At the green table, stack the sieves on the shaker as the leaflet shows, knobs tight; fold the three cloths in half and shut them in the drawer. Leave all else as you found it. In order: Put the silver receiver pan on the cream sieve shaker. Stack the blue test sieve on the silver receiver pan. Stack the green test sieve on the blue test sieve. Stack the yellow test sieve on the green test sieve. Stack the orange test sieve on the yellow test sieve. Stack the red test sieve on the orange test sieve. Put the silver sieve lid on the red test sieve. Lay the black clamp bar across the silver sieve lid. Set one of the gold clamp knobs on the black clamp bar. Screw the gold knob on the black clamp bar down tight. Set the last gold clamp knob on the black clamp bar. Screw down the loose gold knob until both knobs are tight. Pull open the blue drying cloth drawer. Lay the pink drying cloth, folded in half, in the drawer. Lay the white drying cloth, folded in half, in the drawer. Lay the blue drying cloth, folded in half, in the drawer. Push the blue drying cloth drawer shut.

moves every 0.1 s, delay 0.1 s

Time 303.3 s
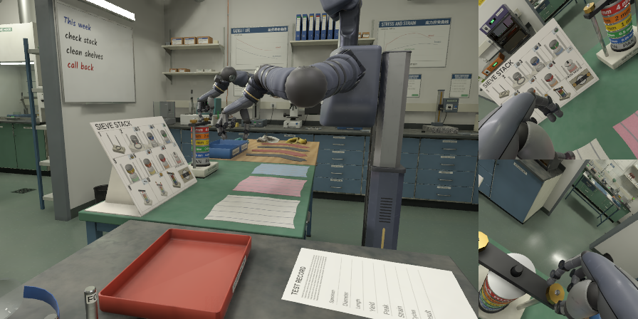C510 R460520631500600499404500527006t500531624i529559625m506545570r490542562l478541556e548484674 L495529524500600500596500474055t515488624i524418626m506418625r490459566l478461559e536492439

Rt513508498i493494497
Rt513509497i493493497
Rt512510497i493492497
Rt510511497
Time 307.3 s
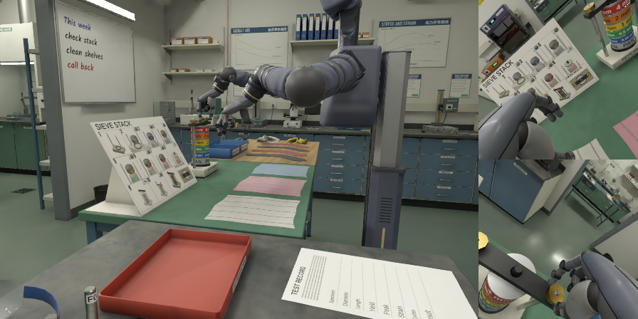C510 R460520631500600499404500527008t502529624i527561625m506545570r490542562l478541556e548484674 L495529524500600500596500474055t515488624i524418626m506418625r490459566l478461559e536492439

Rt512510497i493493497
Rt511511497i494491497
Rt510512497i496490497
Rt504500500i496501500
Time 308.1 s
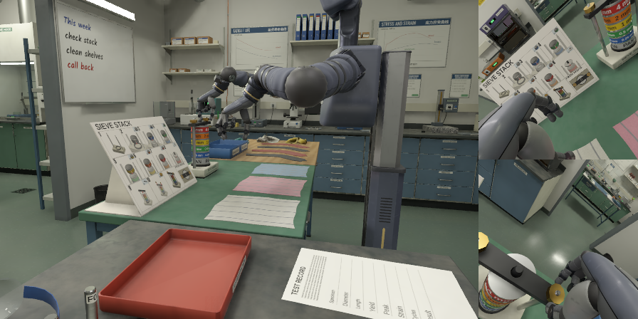C510 R460520631500600499404500527019t514523624i515570625m506545570r490542562l478541556e547484674 L495529524500600500596500474055t515488624i524418626m506418625r490459566l478461559e536492439

Rt485505500i515495500
Rt485508500i514492500
Rt492509500i507491500
Rt501510500i499490499
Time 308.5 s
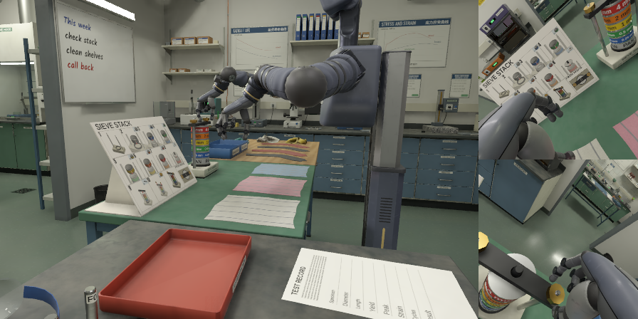C510 R460520631500600499404500527015t499526624i530566626m506545570r490542562l478541556e547484674 L495529524500600500596500474055t515488624i524418626m506418625r490459566l478461559e536492439

Rt508512499i494489497
Rt510511499i494489497
R500500500t510507500i495493498
Rt511507499
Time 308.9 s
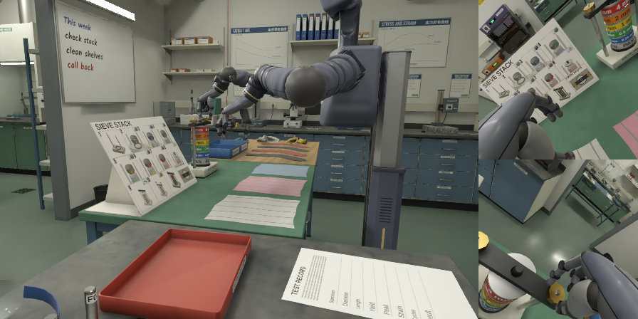C510 R460520631500600499404500527004t498532624i530559625m506545570r490542562l478541556e547484674 L495529524500600500596500474055t515488624i524418626m506418625r490459566l478461559e536492439

Rt512506499i494494497
Rt512507498i493494497
Rt513508498i492494497
Rt513509498i492493497
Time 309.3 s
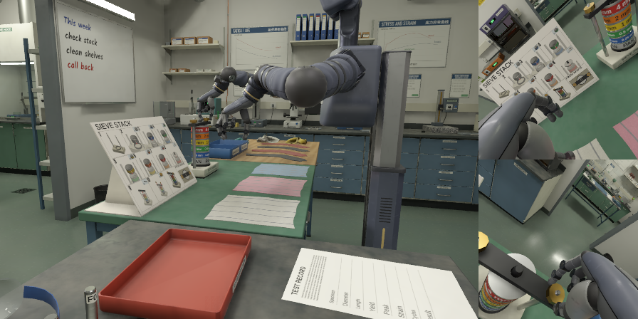C510 R460520631500600499404500527009t502529624i526562626m506545570r490542562l478541556e548485674 L494529524500600500596500474055t515488624i524418626m506418625r490459566l478461559e536492439

Rt513510497i494492497
Rt512511497i495491497
hold
Rt505507498i498494498
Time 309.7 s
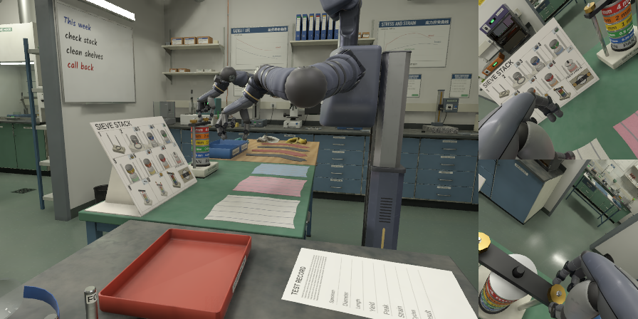C510 R460520630500600499404500527014t510526624i518565626m506545570r490542562l478541556e547485674 L494529524500600500596500474055t515488624i524418626m506418625r490459566l478461559e536492439

Rt504500499i499501499
Rt503495500i498505500
hold
Ri499503500
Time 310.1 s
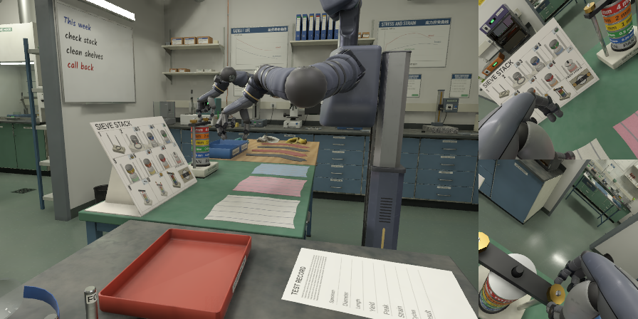C510 R460520631500600499404500527017t514524624i516568625m506545570r490542562l478541556e548485674 L494529524500600500596500474055t515488624i524418626m506418625r490459566l478461559e536492439

hold
hold
hold
Rm500500502r500499501l500499501
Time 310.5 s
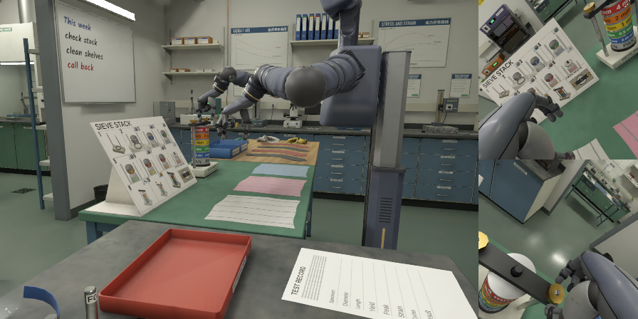C510 R460520631500600499404500527022t514521624i515571625m506545570r490542562l478541556e548484674 L494529524500600500596500474055t515488624i524418626m506418625r490459566l478461559e536492439

Rt501501500i500501500r500498503l501498503
Rm500500502r500498503
Rt500492500i500509500m500500502r500499503l501499502
R500499500500502500500t500490500i500509500l500500501
R500496500500506500500
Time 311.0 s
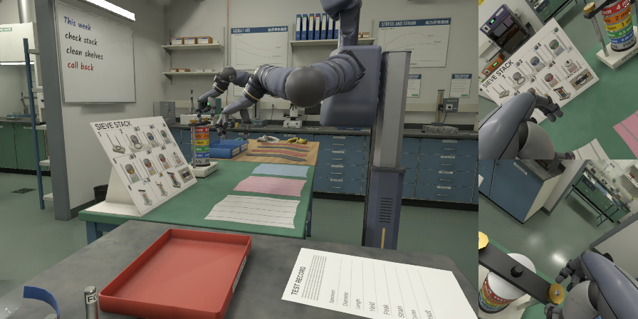C510 R460520631500600499404500527024t515520624i515574625m506545572r490540565l479539559e547484674 L495529524500600500596500474055t515488624i524418626m506418625r490459566l478461559e536492439

R500494500501510500500i500503500m500499501
R500493500501513500500
R500492500500513500500
R500493500500511500500
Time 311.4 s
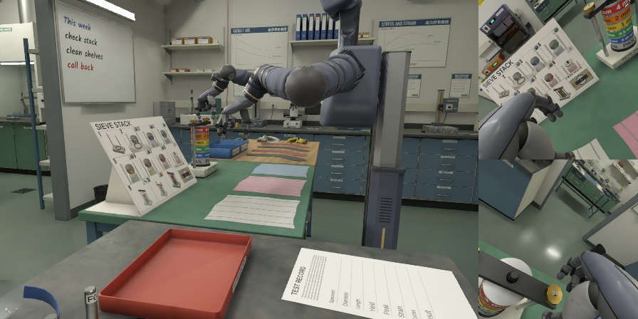C510 R460518631500600500409500540036t515512624i515581625m506544574r490540566l479539560e545483672 L495529524500600500596500474055t515488624i524418626m506418625r490459566l478461559e536492439

R501495501500508500500
R501497501500504500500
R500499500
hold
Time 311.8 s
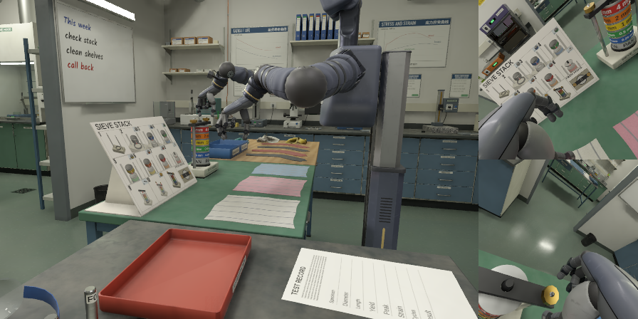C510 R460515631500600500414500551036t515512624i515581625m506544574r490540566l479539560e544481670 L495529524500600500596500474055t515488624i524418626m506418625r490459566l478461559e536492439

R500500500
hold
Ri501502500m500500501
Rt500494501i502508501m499501512
Rt500486501i505513501m498510532
Rt500480499i506519499m499539546
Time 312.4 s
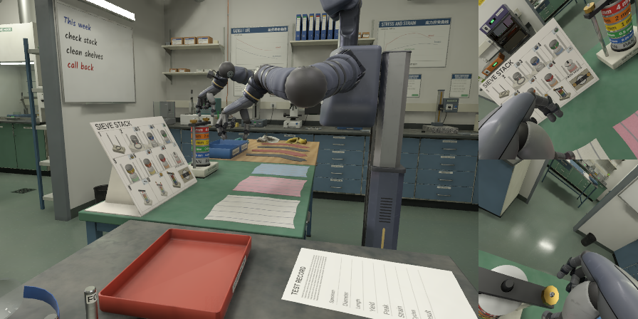C510 R460515631500600500414500551038t515510624i516584626m506543577r490540566l479539560e543481670 L495529524500600500596500474055t515488624i524418626m506418625r490459566l478461559e536492439

Rt501482498i506513499m501559537
Ri504509498m502544517
Ri502504499m502525502
Rt500499500i501503499m500511499
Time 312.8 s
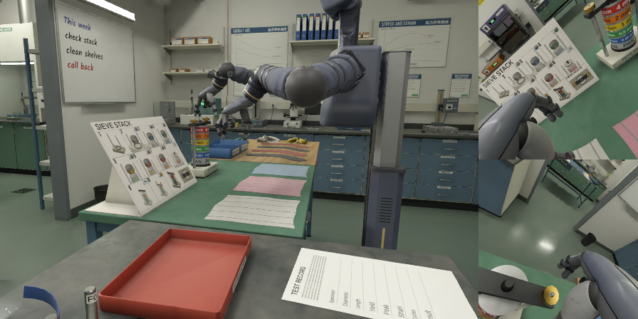C510 R460515631500600500414500551096t515488623i523603625m506596626r490540566l479539560e543481670 L495529524500600500596500474055t515488624i524418626m506418625r490459566l478461559e536492439

Rm500507500
Rt500508501i500488501m500488500
R500501500t500512501i500484501m500487500
R500502500t500513501i500486500m500488500
